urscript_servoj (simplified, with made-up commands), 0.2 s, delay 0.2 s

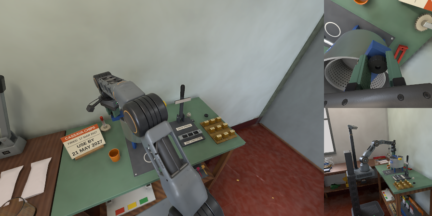R joints -11 39 64 0 77 67, 610 112 266, 0 0 -100, 82 57 0, 29. Torso joints 580. Base. Head -27 40. Camera 16 128 749, 68 -35 -64, -45 -89 0
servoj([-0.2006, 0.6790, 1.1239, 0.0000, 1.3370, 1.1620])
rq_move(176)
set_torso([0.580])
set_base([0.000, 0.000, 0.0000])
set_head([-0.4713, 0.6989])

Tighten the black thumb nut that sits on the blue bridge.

servoj([-0.2024, 0.6761, 1.1271, -0.0011, 1.3375, 2.0797])
rq_move(255)
set_base([0.000, 0.000, 0.0005])
